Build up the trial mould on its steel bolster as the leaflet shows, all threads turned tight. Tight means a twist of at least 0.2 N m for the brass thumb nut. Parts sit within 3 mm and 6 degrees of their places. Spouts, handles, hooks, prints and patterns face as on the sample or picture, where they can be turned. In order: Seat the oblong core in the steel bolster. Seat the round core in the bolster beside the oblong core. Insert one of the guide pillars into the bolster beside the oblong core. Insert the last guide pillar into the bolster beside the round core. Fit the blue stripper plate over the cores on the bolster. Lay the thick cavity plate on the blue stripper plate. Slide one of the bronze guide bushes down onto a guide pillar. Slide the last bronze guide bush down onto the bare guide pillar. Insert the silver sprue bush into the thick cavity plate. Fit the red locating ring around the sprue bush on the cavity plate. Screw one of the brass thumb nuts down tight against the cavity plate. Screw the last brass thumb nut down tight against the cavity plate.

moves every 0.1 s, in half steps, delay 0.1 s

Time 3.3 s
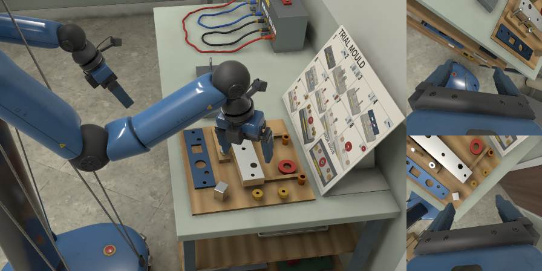C544 R525693434521597508588484456094e441667414 L442714511549587500542476413094e336643515

hold
B500502504
B501506514
B502512528
B502518541
B502523552
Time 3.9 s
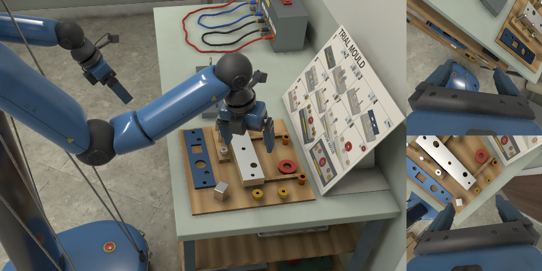C544 R528693445521597509591484461094e444667419 L440714517549587503547476415094e335643516

B502527561
B502529568
B502531572
B502531573
B502530570
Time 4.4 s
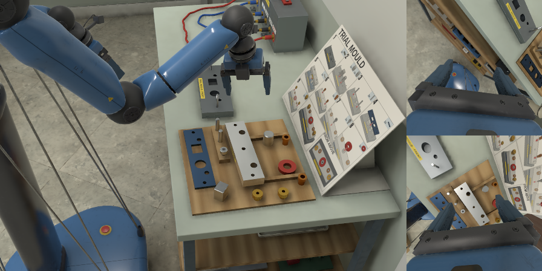C544 R530693498518597514598484485094e454667450 L427714546547587515567476430094e326643517

B502528565
B502525558
B502520549
B502515537
B501510524
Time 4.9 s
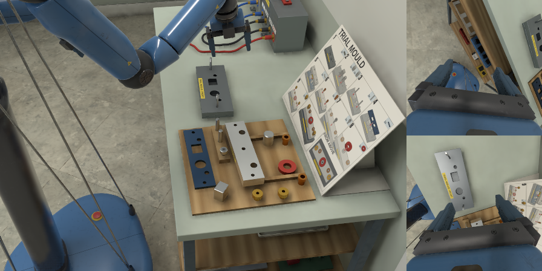C544 R519693547514598517598484508094e457667485 L409714568543587525581476447094e315643517

B500504510
hold
hold
hold
hold
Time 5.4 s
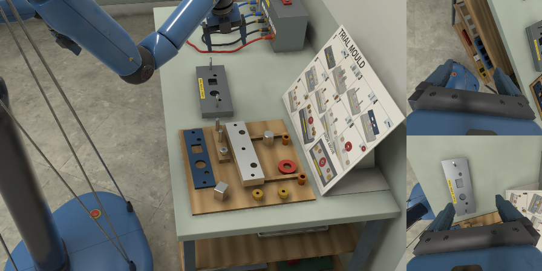C544 R518693548514597518598484510094e457667487 L407714569542587526582476448094e315642516

hold
hold
hold
hold
hold
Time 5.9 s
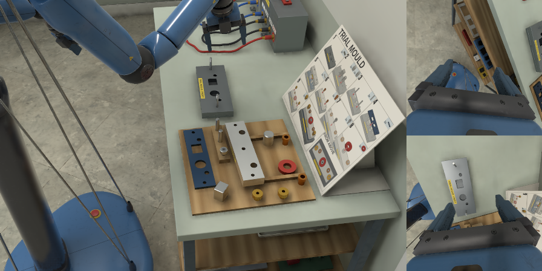C544 R518693549514597518598484510094e457667487 L407714569542587526582476448094e315643516

R501502490504500496500
R500506478509500493500
R499512458515502488500
R499516436522504482500
R498522409523506478500
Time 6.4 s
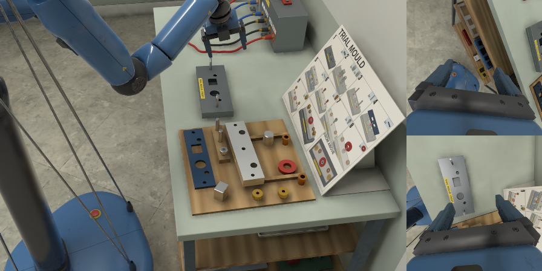C544 R518695542521594526597476507094e453672481 L407714569542587526582476449094e315643516

R498526393522506480460
R497528385518508486460
R495530385511510489460
R495532385507514495500
R495534383504516498500
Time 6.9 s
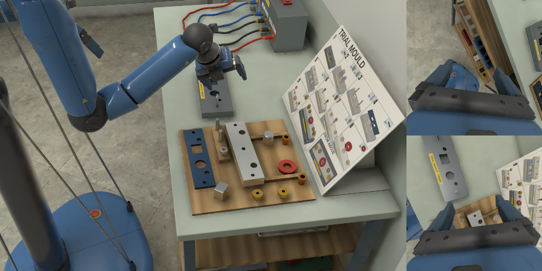C544 R517703512537585539593463494090e431681458 L407714569542587526582476448094e315643516

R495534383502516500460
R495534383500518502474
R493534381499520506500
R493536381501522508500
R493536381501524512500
